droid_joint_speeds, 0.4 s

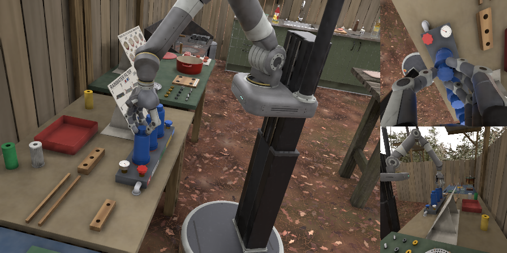R joints -20 35 -9 112 -1 38 37, 550 102 206, 0 -1 -100, 74 -67 1, 35, tips 0 -26 175, 30 13 174, 0 33 178, -30 13 174. Torso joints 933. Base. Camera 595 1159 813, -19 -86 -48, -98 15 12

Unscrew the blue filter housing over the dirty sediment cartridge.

[0.43, -0.01, 0.50, 0.00, -0.51, -0.01, -1.61, 0.87, 0.000, 0.004, 0.002, 0.000, -0.003, -0.001, 0.000, -0.002, 0.001, 0.000, -0.003, 0.000, 0.000, 0.000, 0.000, 0.000]
